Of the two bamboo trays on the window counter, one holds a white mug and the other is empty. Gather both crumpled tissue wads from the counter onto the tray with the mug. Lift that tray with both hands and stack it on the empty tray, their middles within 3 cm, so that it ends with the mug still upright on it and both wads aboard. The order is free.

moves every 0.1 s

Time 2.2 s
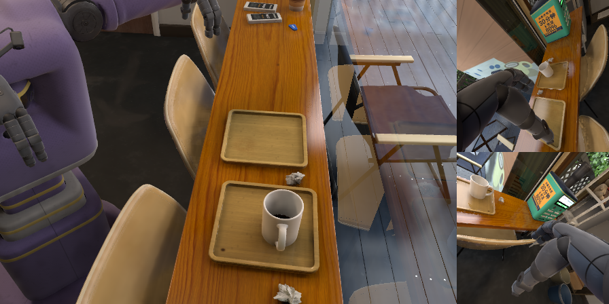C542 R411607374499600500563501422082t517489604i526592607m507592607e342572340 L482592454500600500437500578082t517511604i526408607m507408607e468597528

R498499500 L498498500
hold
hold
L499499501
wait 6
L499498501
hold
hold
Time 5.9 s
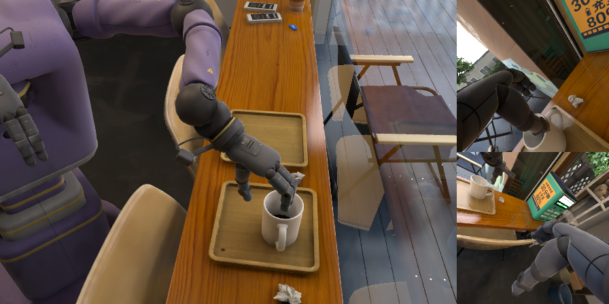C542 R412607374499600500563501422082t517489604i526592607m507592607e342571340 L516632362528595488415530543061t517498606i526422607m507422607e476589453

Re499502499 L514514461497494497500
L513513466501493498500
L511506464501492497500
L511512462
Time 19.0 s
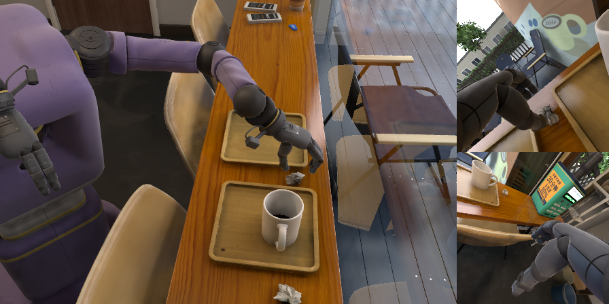C542 R412624374499600500563501422082t517489604i526592607m507592607e348590335 L539663414517598497403518514043t517490606i526432607m507432607e485634491

L499524501500499499500t500491500i500513500m500513500
L499521501t500491500i500513500m500513500
L499514500t500490500i500506500m500506500
L499507500t500490500i500504500m500504500
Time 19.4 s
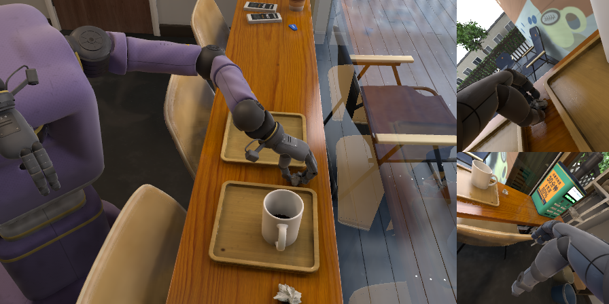C542 R412624374499600500563501422082t517489604i526592607m507592607e348590335 L539671414518598498403518513022t517481606i526444607m507444607e484637492

Lt500497499i500505499m500503499
L499503500t501491497i500510497m500507498
Lt501485495i500514495m500509497
L499503500
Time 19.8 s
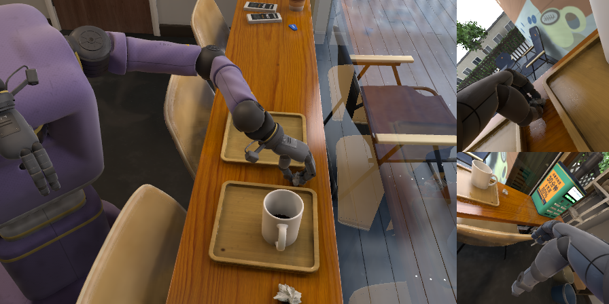C542 R412625374499600500563501422082t517489604i526592607m507592607e348590335 L539672414518598498403518513006t518473604i526451605m507451605e484637492

Lm500504499
Lt500493499
Lt500496499i500505498
Lt500498500i500504499
Lt500500501i500503500m500501501
Lt499502501i500502500m500500501
Lt499502501i500502500
L498499501t499502501i500502500
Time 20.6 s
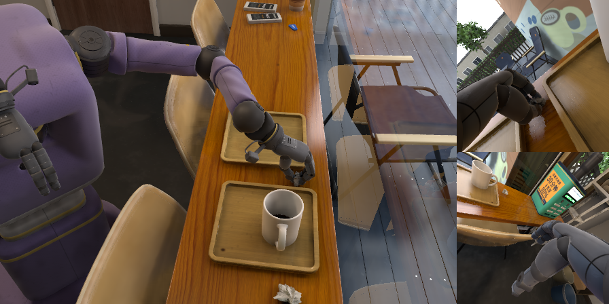C542 R412624374499600500563501422082t517489604i526592607m507592607e348590335 L539672414518598497403518513003t518471604i526452606m507452606e484637492

L498490500t499502501i500501500
L497479497m500501500
L494472482500500501500i500502500e505494479
L490474468
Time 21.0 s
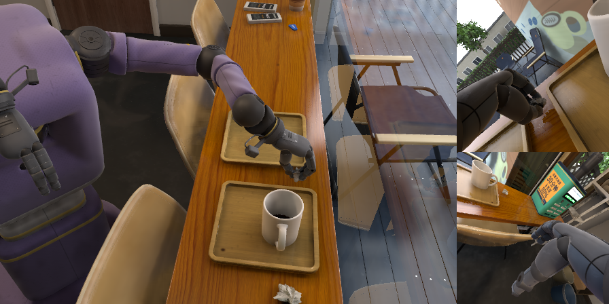C542 R412624375499600500563501422082t517489604i526592607m507592607e348590335 L538665411517598498402517513005t517474605i526453606m507453606e485635488

L489490461500500501500m500501500
L490507464m500501500
L493517477
L496518490
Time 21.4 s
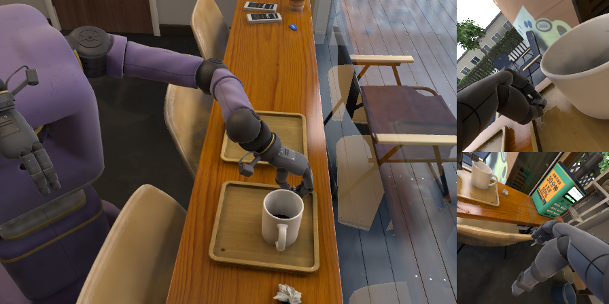C542 R412625374499600500563501422082t517489604i526592607m507592607e349590335 L535666396516599498402516513005t517474606i526453607m507453607e486638475

L498511497m500501500
hold
hold
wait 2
Lt500505500i500493501m500493501
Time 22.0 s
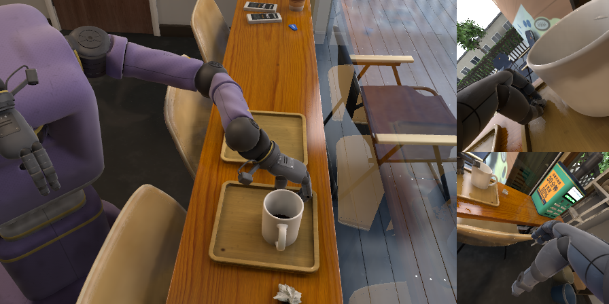C542 R412624374499600500563501422082t517489604i526592607m507592607e348590335 L534669396516599498402516513005t517474606i526453607m507453607e485639474

Lt499516501i500479502m500483502
Lt500522500i500474500m500474500
Lt500520499i500476498
Lt500517498i500485498m500485498
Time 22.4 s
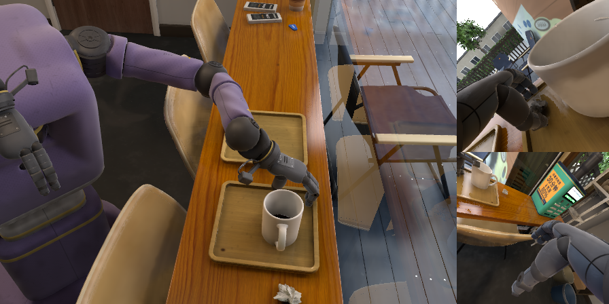C542 R411624374499600500563501422082t517489604i526592607m507592607e348590335 L534669396516599497402516513047t517491606i526429607m507429607e485639474

Lt500513498
Lt500509499
Lt501506500
Lt500503500
L498498500
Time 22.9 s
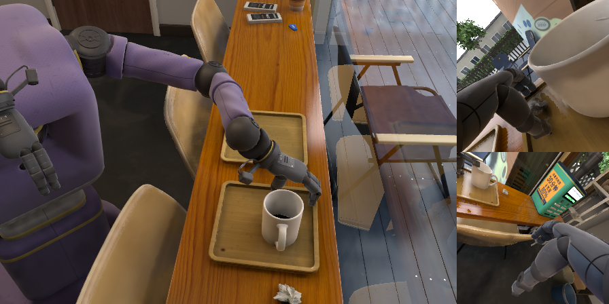C542 R412624374499600500563501422082t517489604i526592607m507592607e348590335 L535669396516599498402516513066t517503605i526422606m507422606e485639474

L498495500t499500500
L498491500t499499500
L498482500500501499500t500496500
L498473499500502499500t500496500
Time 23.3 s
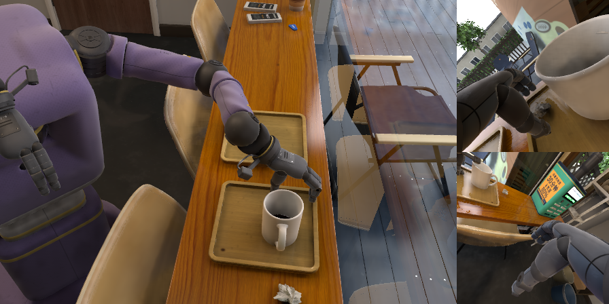C542 R412624374499600500563501422082t517489604i526592607m507592607e349590335 L534664395517599498402517514063t517501605i526422606m507422606e486638474

L498461494500503498500
L497452489499504497500e503482486
L495450482499505497500e502480480
L495452477499504497500e500480473
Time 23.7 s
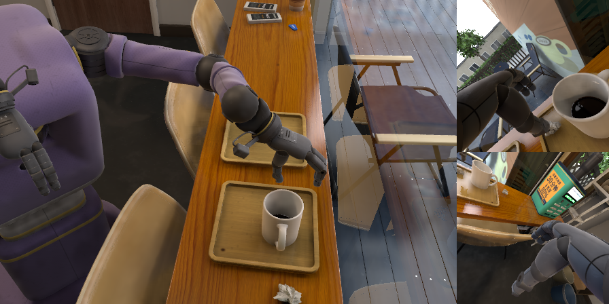C542 R412624374499600500563501422082t517489604i526592607m507592607e349590335 L533645389520598495404520520061t517499605i526422606m507422606e487631469

L494459468499504496500e497483465
L493468461499505496500
L492480454499505497500
L492491450499504497500
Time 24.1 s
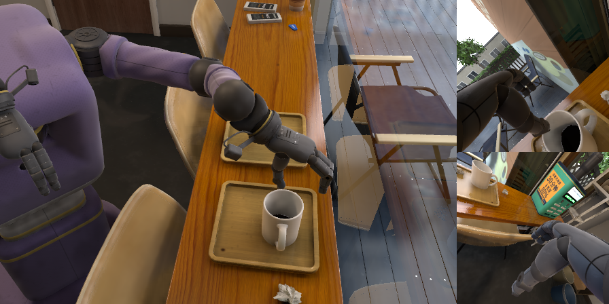C542 R412624374499600500563501422082t517489604i526592607m507592607e349590335 L531633371524597493407525526061t517499605i526422606m507422606e484624453

L491502449499504496500
L492510450499504496500
L493521455499504496500
L493530461498505496500
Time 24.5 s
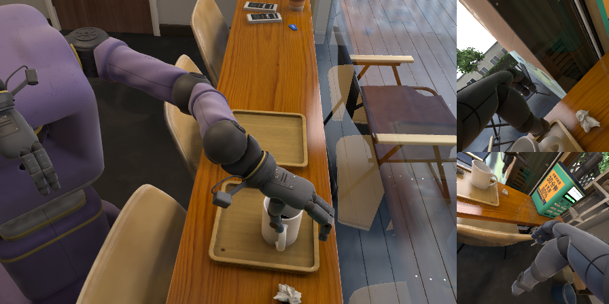C542 R411624374499600500563501422082t517489604i526592607m507592607e349590335 L528640350529595490410530531062t517499605i526421606m507421606e476624435

L495539469498505497500
L496541476499504497500
L496534484499503497500
L497523490
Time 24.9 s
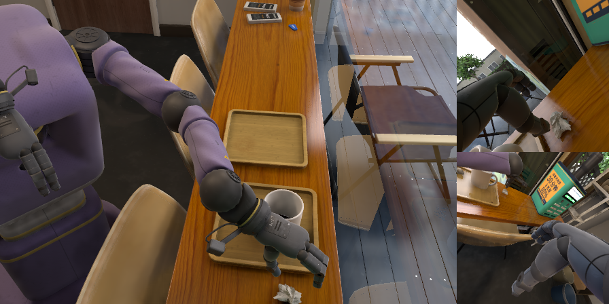C542 R411625374499600500563501422082t517489604i526592607m507592607e349590335 L527657340532594487413534536062t517499605i526421606m507421606e470631428

L498511496
L498503500
hold
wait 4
L499497502
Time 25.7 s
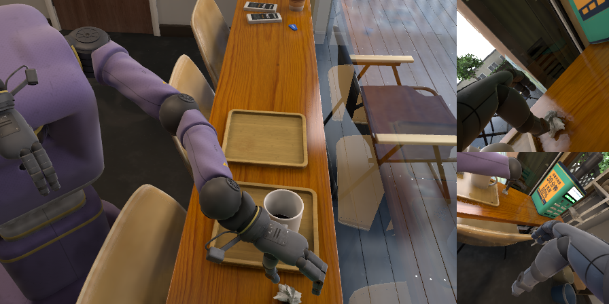C542 R411624374499600500563501422082t517489604i526592607m507592607e349590335 L527659339532594487413534536062t517499605i526421606m507421606e469632427

hold
hold
hold
L498511501t500486500i500512500m500512500e497501499
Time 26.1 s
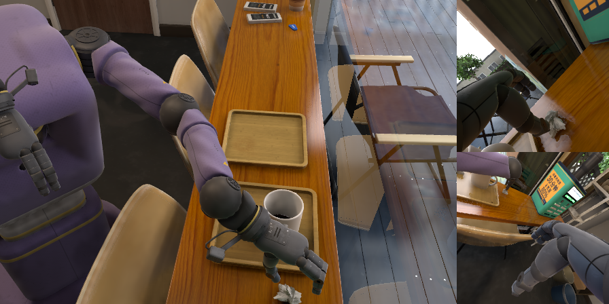C542 R411624374499600500563501422082t517489604i526592607m507592607e349590335 L527659339532594487413534536062t517499605i526421606m507421606e469632427

L498523502499501500500e498509500
L499526502t500488500i500512500m500512500e496513499
L498523502t500490500i500512500m500512500
L498514501t500491500i500512500m500512500
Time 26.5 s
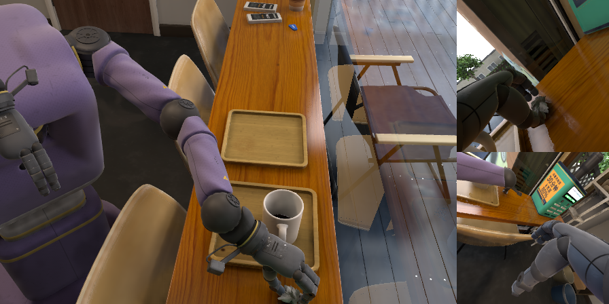C542 R411625374499600500563501422082t517489604i526592607m507592607e348590335 L526670339532594486414535537028t517482605i526439607m507439607e469636428

L498505501t500491500i500505500m500505500
L499503501t500493501i500505500m500505500
L500503501t500498500i500504499
L500504502t501493498i500509497m500506498
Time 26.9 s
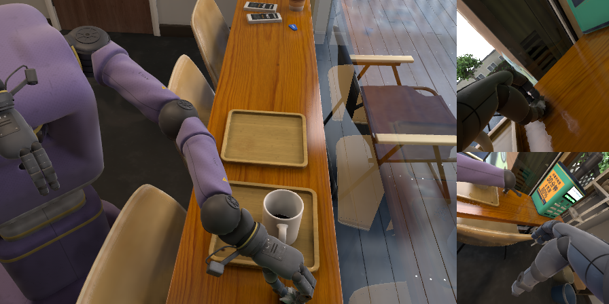C542 R411624374499600500563501422082t517489604i526592607m507592607e348590335 L526670339531594486414535537016t517476606i526444607m507444607e468637427

Lt501487496i500513496m500509498
Lm500507498
Li500509497
Li500508497m500503499
Lt500496499i500506498m500502500
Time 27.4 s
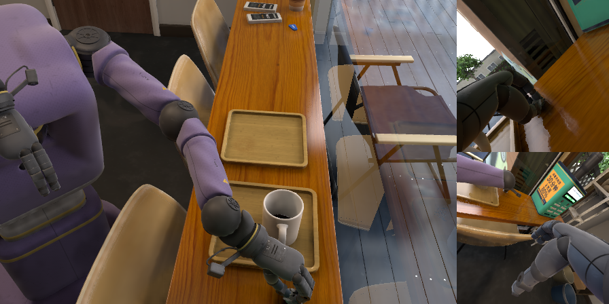C542 R411624374499600500563501422082t517489604i526592607m507592607e348590335 L527671339532594486414535537001t517468604i526451605m507451605e468637427

Lt500499500i500504499
Lt500501501i500502500m500500501
Lt500502501
Lt500502501i500502500
L499499502t500503501i500502500
L498489502501499501500i500501500
L498476503501498501500
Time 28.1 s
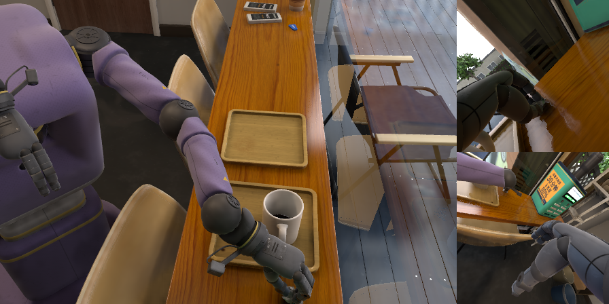C542 R412625374499600500563501422082t517489604i526592607m507592607e348590335 L526669339531594487413534536005t517472605i526451606m507451606e469636427

L497459507501497502500
L496450513501497503500
L496447519501496503500
L495451525501496503500t499500500e512480514
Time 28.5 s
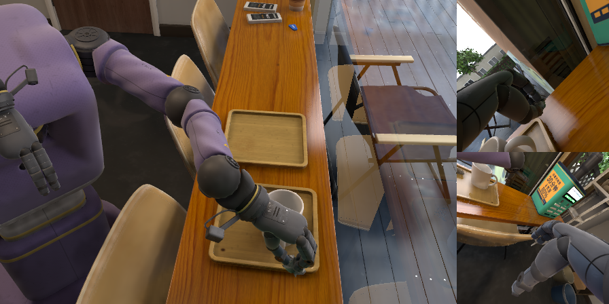C542 R411624374499600500563501422082t517489604i526592607m507592607e348590335 L525648345528595490410530531006t517473605i526451606m507451606e472629430

L494457533501496503500e516485522
L492466541501496503500e518491528
L491479548501496503500
L491489552501496503500
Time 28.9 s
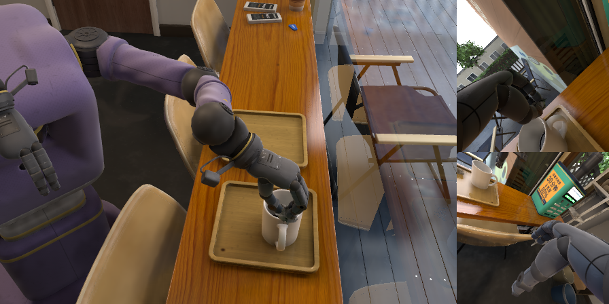C542 R411624374499600500563501422082t517489604i526592607m507592607e348590335 L522636364525597492407526526006t517473605i526451606m507451606e481625444

L491499554502495503500
L491506553502495503500
L492517548501496504500
L493528543501496504500
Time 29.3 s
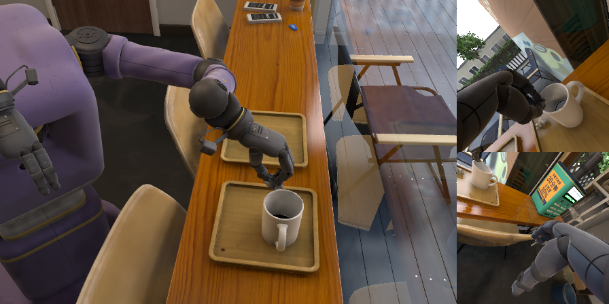C542 R412624374499600500563501422082t517489604i526592607m507592607e348590335 L519641386520598495404521520006t517473605i526451606m507451606e486630462

L494539535502495503500e501516533
L495544526502495503500e499515527
L497544518501496503500
L498542513
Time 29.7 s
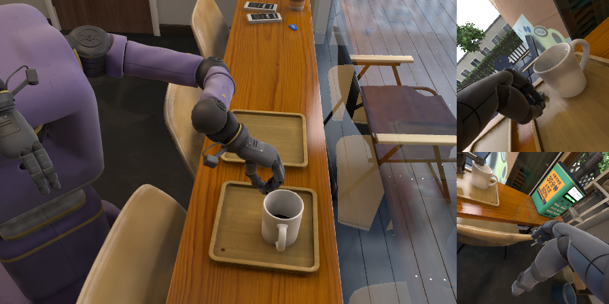C542 R412625374499600500563501422082t517489604i526592607m507592607e348590335 L518660396517599497402517514006t517473605i526451606m507451606e486637476

L498534508500499501500
L498524504
L498512501
L499503500
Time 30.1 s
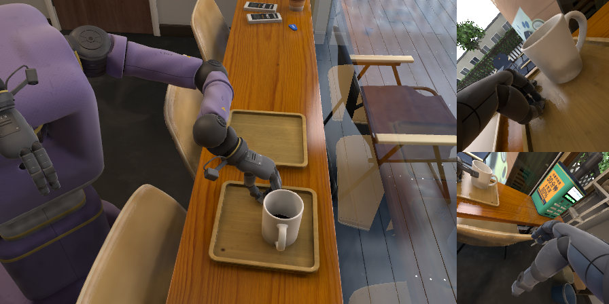C542 R411624374499600500563501422082t517489604i526592607m507592607e348590335 L518669398516599497402516514006t517473605i526451606m507451606e485641479

hold
hold
R508503499500498497500t500505501i500494500m500494500e499499500
R519508498501495495500t500511501i500488500m500488500e500499501 Lt500503500i500497501m500496501
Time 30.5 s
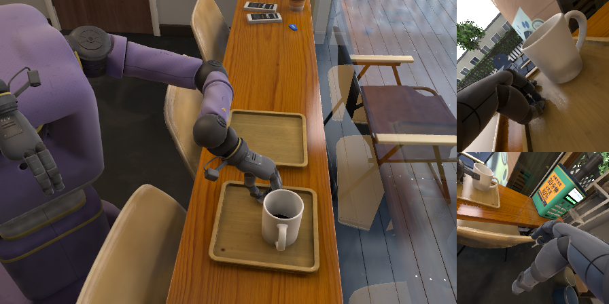C542 R414626374501600500565499424081t517492605i526589607m507589607e348590335 L518669398516599497402516514006t517473605i526451606m507451606e485641479

R531514496501492493500t500512501i500488500m500488500e503508498 L499498500t500507500i500490501m500490501
R539517495501490491500t500513500i500488500m500488500 L499497500t500509500i500486500m500486500
R543520495501489490500t500512500i500488500m500488500 L499495500i500488500m500488500
R544520495502489490500t500513500i500488500m500488500 L499491500i500491499m500491499
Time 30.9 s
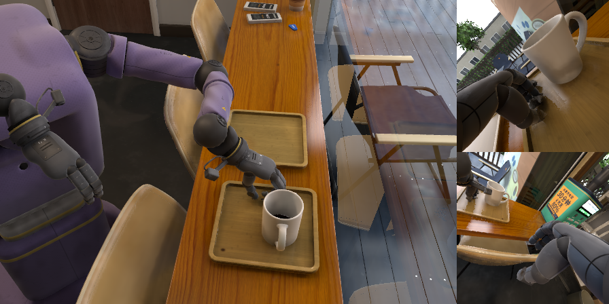C542 R430633372512599503574493433053t517506606i526575607m507575607e351595335 L518669398516599498402516514027t517481605i526439606m507439606e485641479

R543520495502489489500t500507500i500489500m500489500 L500483500499500503500i500496500m500496500
R543521494501489489500t500510499i500495499m500498499 L503476500498500506500i500499500m500499500
R544521494501489489500t500502500i500496500m500496500 L517476500497500510500i500501500m500502500
R544520494501489489500t500503500 L532480498495500513500i500502500
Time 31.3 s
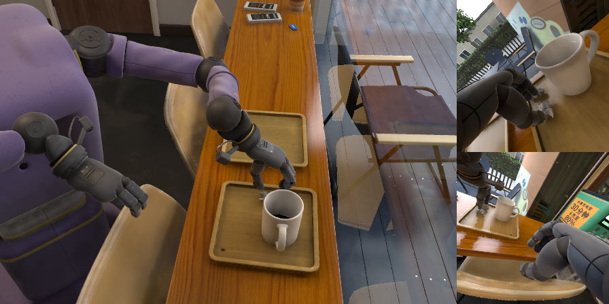C542 R450642370526596508582483445033t517516605i526566606m507566606e357607335 L521661398507600495401507513031t516483605i526435606m507435606e486638478

R542519495501489490500t501509498i500491498m500495499 L539489493495500513500m500501500e502490481
R539519495501490491500t500501500i500499500m500499500 L540497488496500512500e501491472
R534516495502491491500 L534501484496500510500
R530514496501493492500 L526501481496500508500
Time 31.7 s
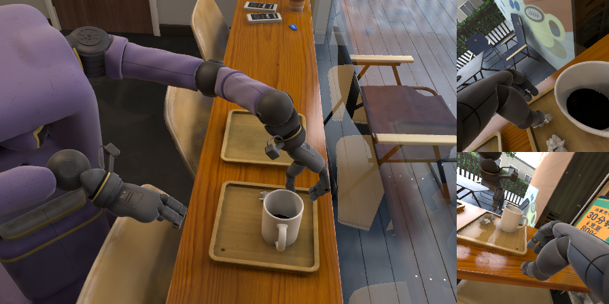C542 R468651368537592515586472458028t517519605i526562606m507562606e362617338 L538660393488599489402489514030t516483605i526437606m507437606e486634467

R526511497501494493500 L521500480497500507500
R528512497501493493500e515521516 L517503483498499506500
R533516496501491492500e519522523 L512508488498499504500
R533518496501491492500e521518528 L507510493
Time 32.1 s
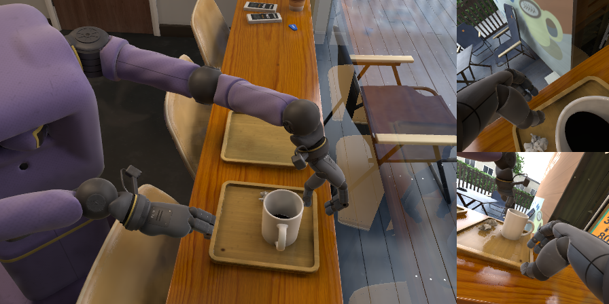C542 R484658366545587522587463469030t517517605i526563607m507563607e369625345 L546663385478596485403480514030t516483605i526437606m507437606e483629453

R523517497501494494500e517514524 L502505497
R511514498 L499500500500500500500
R503507499500500498500
hold
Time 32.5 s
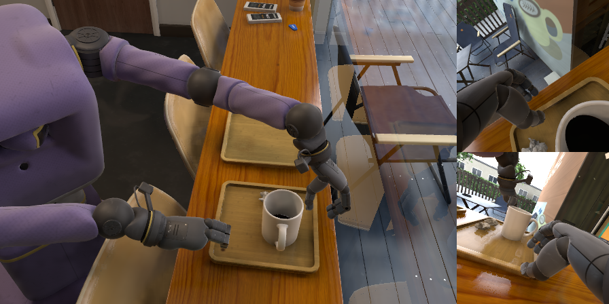C542 R490663365548584524587459472030t517517605i526563607m507563607e374629352 L546664384477596485403479514030t516483605i526437606m507437606e483629451

hold
R497498502 L498499501
hold
hold
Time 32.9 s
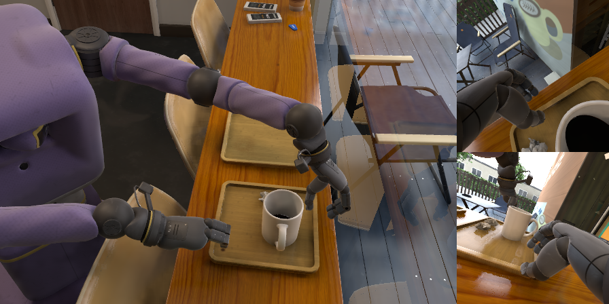C542 R489663365548584524586459471030t517517605i526563607m507563607e374630352 L547664384477596485403479514030t516483605i526437606m507437606e483629451

R496498502 L497498500
R495497503
R495497502 L497499500
R496498501
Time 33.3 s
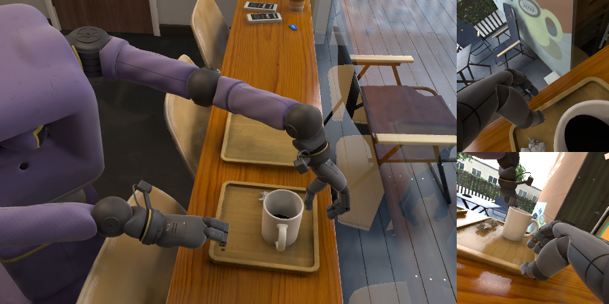C542 R489663365548584524586459471030t517517605i526563607m507563607e373630351 L546664384477596485403479514030t516483605i526437606m507437606e483629451

hold
hold
R498508501500499501500 L495507503
R498517501 L493516504
R498519502 L495518503
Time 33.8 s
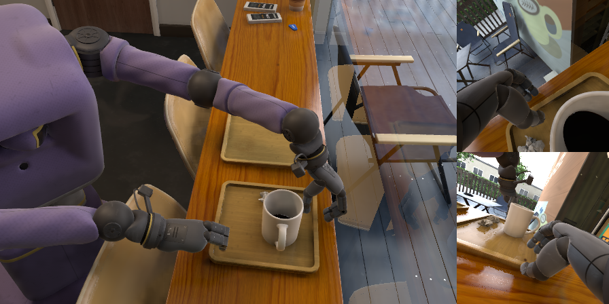C542 R489667365547585524587460472030t517517605i526563607m507563607e374631352 L545668385478596486403479514030t516483605i526437606m507437606e483632453

R498515502 L497514502
R497508501 L498507501
hold
Rt499496501 L498505501501499501500
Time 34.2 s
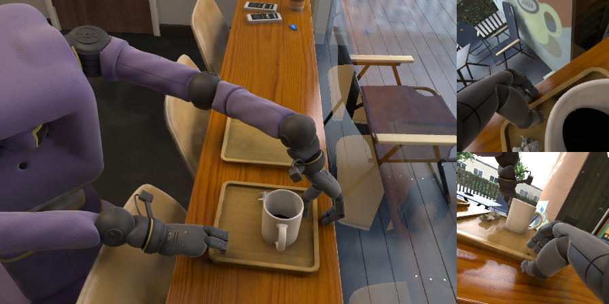C542 R489670366548584525587459472027t518521605i526563607m507563607e374633353 L545671385478596485403481514030t516483605i526437606m507437606e483634453

Rt498495501 Lm500499501
Rt498494501
Rt498500501i500495500m500495500 L498504501t500496500i500503501m500503501
R499503501t498501501 L498503501
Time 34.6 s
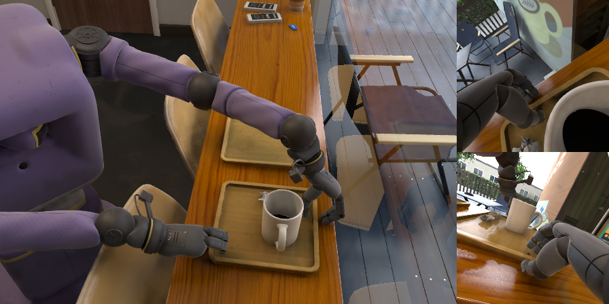C542 R489670366547585525587459472025t518521605i526562607m507562607e374633353 L545671385479597485403481513028t516482605i526438606m507438606e483634453

R499501501i500495500m500495500 L497501501t500496500i500504500m500504500
Rt498501501i500495500m500495500 Lt500496500i500504500m500504500
R498501500t499497501i500495500m500495500 Li500504500m500504500
R498502500t499497500i500495500m500495500 Lt500496500i500504500m500504500
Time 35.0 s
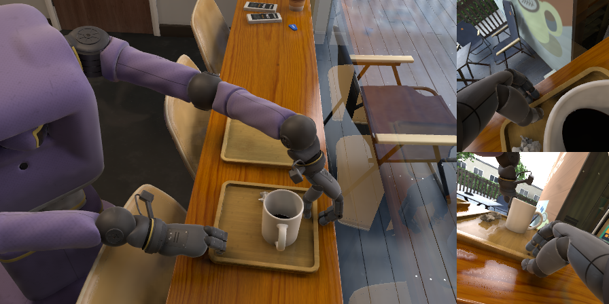C542 R489670366547585525587460472015t518524606i526554607m507554607e374633353 L545671385478596485403480513017t517477605i526444606m507444606e483634453

Ri500495500m500495500 L498501501i500504500m500504500
Ri500495500m500495500 Lt500496500i500504501m500504501
Ri500495500m500495500 Lt500496500i500503501m500503501
Ri500495500m500495500 L498499501t500496500i500504501m500504501
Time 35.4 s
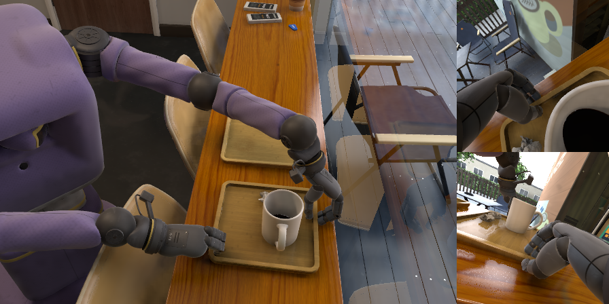C542 R489670366547585525587459472009t518523605i526548607m507548607e374633353 L545671385478596485403480513009t517473605i526448607m507448607e483634453

R498501501t498499501 Lt500496500i500505500m500499500
R498500501t500512498i500492496m500496498 L497499501t500499500i500506500
Rt501526491i500484490m500492495 Lt501488496i500509496m500505498
Rt503535483i500479485m500489493 Lt503475489i500518490m500511495
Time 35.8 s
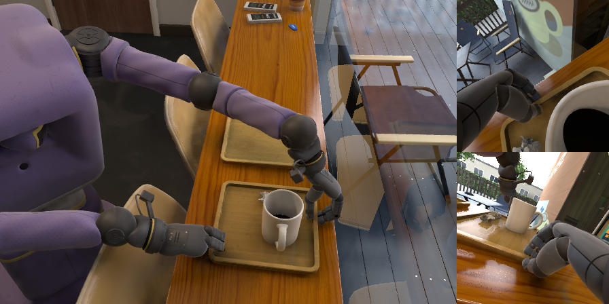C542 R489670366547585525587460473004t518525605i526545606m507546606e374633353 L545671385478596485403480513005t517470605i526449607m507449607e483634453

R497500500m500490494 Lt505466481i500525484m500515492
Rt504534483i500478486m500488494 Li500524485m500514493
Ri500477485
L497498500
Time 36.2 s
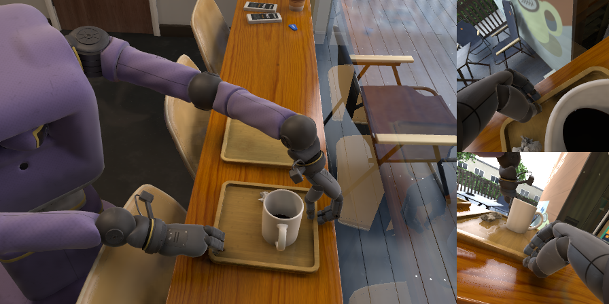C542 R489670366547585525587459473003t518527605i526546606m507546606e374633353 L545671385478596485403480513003t517469605i526450606m507450606e483634453

R499498500 L497496500
R499496500 L497495501
R499494500 L497493500
R498491500 L497490500
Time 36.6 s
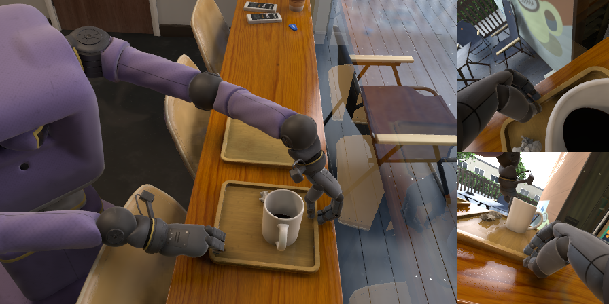C542 R489669366547585525588460473003t517526605i526546606m507546606e374633353 L545671385478596486403480513003t517469605i526450606m507450606e483634453

R498487501 L496487500
R498485501 L496484500
R498482501 L497481500
R498479501 L497479499
